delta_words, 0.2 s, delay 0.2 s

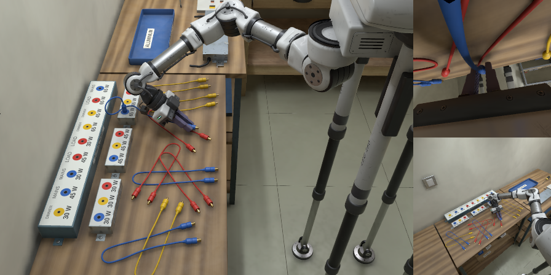R -65 959 1070, 72 68 -13, 18 0 98, 14. Base. Camera 1804, -1 69 73, 100 1 0

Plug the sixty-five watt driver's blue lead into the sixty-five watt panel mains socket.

R left 43 up 75 away 24 tipaway 1 ccw 1 tipleft 13 close 14
